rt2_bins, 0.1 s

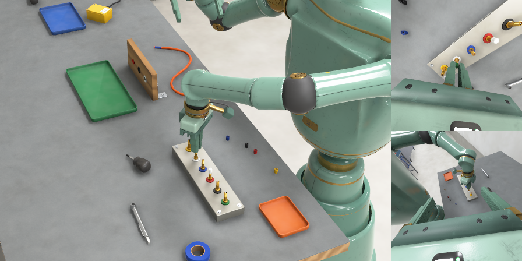R 304 -329 343, 32 82 -48, 94 -35 2, 110. L 453 -130 73, 0 -1 -100, 88 48 0, 9. Camera 1263 976 1238, -46 -63 -63, -81 58 1

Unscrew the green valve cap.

0 128 128 128 128 128 128 0 128 128 128 128 128 170 241
